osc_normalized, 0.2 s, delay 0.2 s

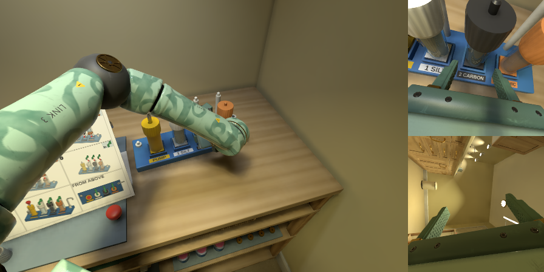R -191 -204 744, -79 54 29, 0 -47 88, 110. L 583 173 944, 57 47 -68, 63 -78 0, 68. Base. Camera 127 26 1424, 67 23 -71, 33 -94 0

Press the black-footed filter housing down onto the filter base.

[0.000, 0.000, 0.000, 0.000, 0.000, 0.000, -1.00, 0.068, 0.056, -0.001, 0.005, -0.001, 0.002, -0.23, 0.000, 0.000, 0.000]
